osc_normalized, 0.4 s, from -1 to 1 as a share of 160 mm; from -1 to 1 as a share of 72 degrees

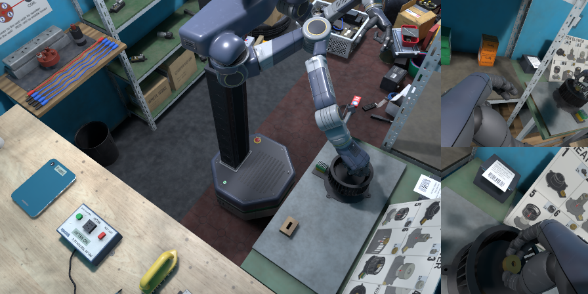R 561 -203 1024, 0 1 -100, 100 -6 0, 20, tips 14 29 124, 23 63 125, 7 65 125, -10 42 56, -22 42 51. L 404 249 1157, -3 -82 -57, -100 3 1, 80, tips 15 1 125, 24 -94 125, 6 -94 125, -10 -40 66, -21 -39 59. Base. Camera 635 -886 2060, -40 41 -82, 80 59 -10

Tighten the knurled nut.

[0.002, 0.002, 0.000, -0.002, 0.000, -0.416, 0.89, 0.000, 0.000, 0.000, 0.000, 0.000, 0.000, 0.000, 0.000, 0.000, 0.000, 0.000, 0.000, 0.000, 0.000, 0.000, 0.000, 0.000, 0.000, 0.000, 0.000, 0.000, -0.67, 0.000, 0.000, 0.000, 0.000, 0.000, 0.000, 0.000, 0.000, 0.000, 0.000, 0.000, 0.000, 0.000, 0.000, 0.000, 0.000, 0.000, 0.000]
